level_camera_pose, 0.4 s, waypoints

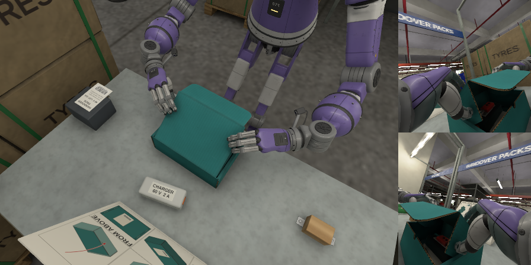R -70 568 435, 45 64 -63, -8 -67 -74, 53, tips 15 13 124, 21 81 126, 4 80 125, -12 81 121. L 125 565 307, -76 64 16, 64 68 35, 46, tips 13 -18 124, 22 -80 126, 4 -78 125, -12 -74 122. Base. Camera 702, 2 86 51, 100 -2 0
R482642359545564437492433426053t500500500i500500500m500500500r500500500 L531641327424564516564568535046t500500500i500500500m500500500r500500500 B500500500

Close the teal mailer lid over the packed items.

R482642359545563437492432427050t501502500 L539632324430570510566561544060t501509500i499495499m500494500r500490500
